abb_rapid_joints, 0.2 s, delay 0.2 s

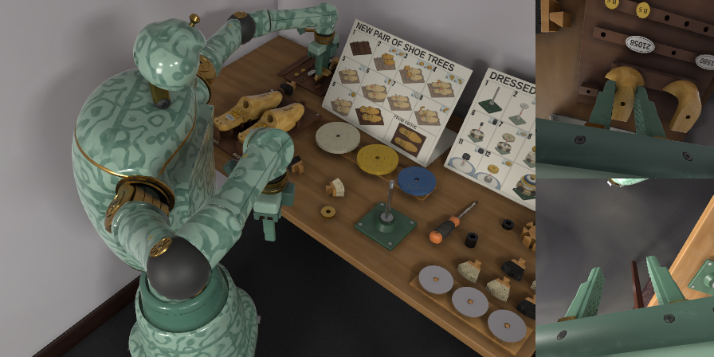R joints 143 49 -107 130 -89 104 -133, 338 -185 1120, -1 0 -100, 7 100 0, 53. L joints 67 80 -63 57 117 -103 -29, 387 697 908, -5 4 -100, 59 80 0, 23. Torso joints 301. Base. Camera 473 -904 1982, -13 70 -71, 99 13 -6
T_ROB_R: MoveAbsJ [143.1,48.9,-107.2,129.6,-89.3,104.1,-133.3], vmax, fine, tool0;
T_ROB_R: g_MoveTo 52.6;
T_ROB_L: MoveAbsJ [67.2,80.3,-63.4,57.0,117.1,-102.7,-28.5], vmax, fine, tool0;
T_ROB_L: g_MoveTo 23.4;
Set_torso [300.7];
Set_base [0.0,0.0,0.0];

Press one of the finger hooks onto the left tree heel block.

T_ROB_L: MoveAbsJ [71.3,81.2,-61.3,58.5,118.6,-110.8,-24.2], vmax, fine, tool0;
T_ROB_L: g_MoveTo 13.1;
Set_base [0.1,0.1,0.0];
